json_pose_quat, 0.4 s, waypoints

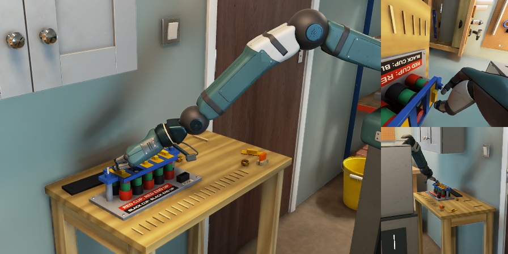R 615 -551 107, 6 -83 -56, 99 10 -3, 11, tips 16 28 125, 15 64 126, 7 44 65. Base. Camera 1309 296 628, -71 -61 -35, -66 75 2
{"arm": {"position": [0.615, -0.551, 0.107], "rotation": [0.337, 0.589, 0.659, -0.325], "gripper": 0.011, "thumb": [0.016, 0.028, 0.125], "index": [0.015, 0.064, 0.126], "middle": [0.007, 0.044, 0.065]}, "base": [0.000, 0.000, 0.000]}

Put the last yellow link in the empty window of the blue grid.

{"arm": {"position": [0.568, -0.544, 0.134], "rotation": [0.291, 0.648, 0.641, -0.290], "gripper": 0.029, "thumb": [0.015, 0.016, 0.125], "index": [0.015, 0.078, 0.126], "middle": [0.007, 0.043, 0.073]}}
